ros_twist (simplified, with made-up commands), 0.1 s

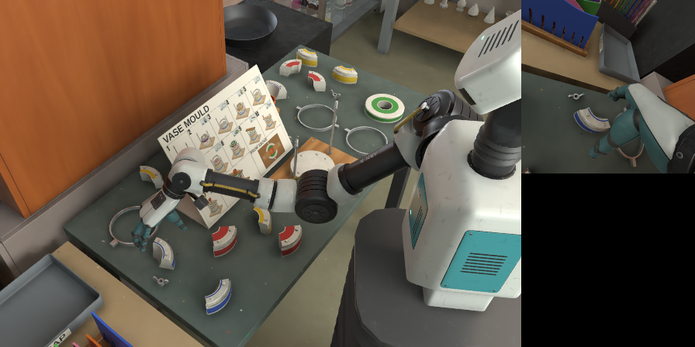R 611 -185 91, 0 0 -100, 80 60 0, 96, tips 15 -12 123, 24 105 124, 6 106 125, -10 40 77, -21 38 79. Base. Camera 272 567 1148, 8 -69 -72, -99 -12 0

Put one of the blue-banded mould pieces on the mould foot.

twist: {linear: {x: 0.000, y: 0.000, z: 0.000}, angular: {x: 0.00, y: 0.00, z: 0.00}}
gripper: {position: 0.096}
thumb: {thumb_x: 0.000, thumb_y: 0.000, thumb_z: 0.000}
index: {index_x: 0.000, index_y: 0.000, index_z: 0.000}
middle: {middle_x: 0.000, middle_y: 0.000, middle_z: 0.000}
ring: {ring_x: 0.000, ring_y: 0.000, ring_z: 0.000}
little: {little_x: 0.001, little_y: -0.010, little_z: 0.017}
cmd_vel: {linear: {x: 0.000, y: 0.000}, angular: {z: 0.00}}
